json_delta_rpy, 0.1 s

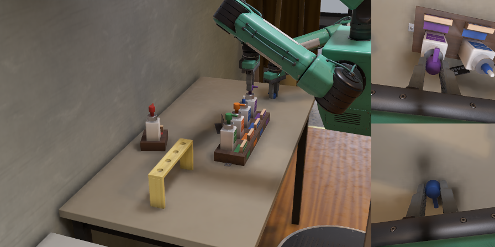R 447 -427 15, 1 0 -100, 40 92 0, 23. L 462 -114 166, 0 0 -100, -7 100 0, 23. Base. Camera -105 1645 867, 40 -81 -43, -90 -43 -3

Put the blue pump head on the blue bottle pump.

{"right": {"grip": 0.00}, "left": {"position": {"x": -0.1, "y": 0.2, "z": -6.3}, "grip": 0.00}}
